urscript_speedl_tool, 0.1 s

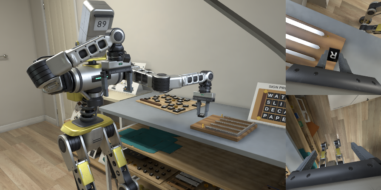R -105 212 944, 0 100 0, -70 0 -71, 110. L 312 440 1293, -13 98 -16, -80 0 60, 33. Base. Camera 519, -1 24 97, 100 4 0

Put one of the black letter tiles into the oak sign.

speedl(in_tool([0.000, 0.000, 0.000, 0.00, 0.00, 0.00]), a=5) # right
rq_move(0) # right
speedl(in_tool([0.032, -0.039, 0.081, -0.10, -0.01, 0.30]), a=5) # left
rq_move(202) # left
set_base([0.000, 0.000, 0.00])
